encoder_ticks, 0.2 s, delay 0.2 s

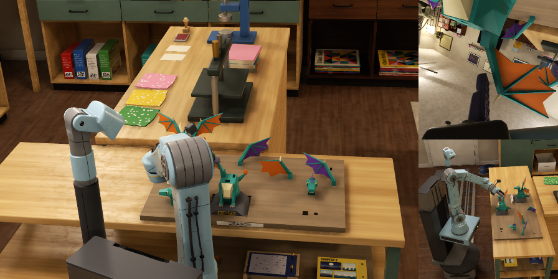R joints -42 -6 5 131 -106 70 -110, 424 150 160, 89 -31 -33, 11 86 -50, 70. Torso joints 312. Base. Camera -963 -657 1073, 76 45 -47, 49 -87 -4
1574,1984,2109,3544,842,2842,794,70,312,0,0,2048

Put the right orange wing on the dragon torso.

1567,1936,2121,3487,934,2866,672,52,312,0,0,2048
